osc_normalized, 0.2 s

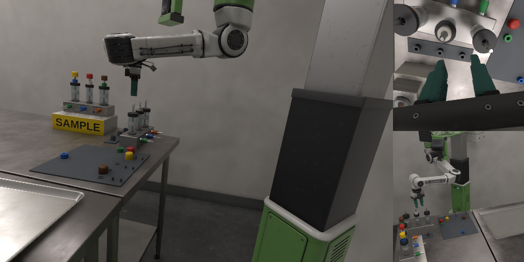R 755 199 256, 0 0 -100, -96 27 0, 37. Base. Camera -314 545 373, 79 -56 -24, -55 -83 12

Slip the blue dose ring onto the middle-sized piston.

[-0.060, 0.225, -0.105, 0.000, 0.000, 0.000, 0.21, 0.000, 0.000, 0.000]
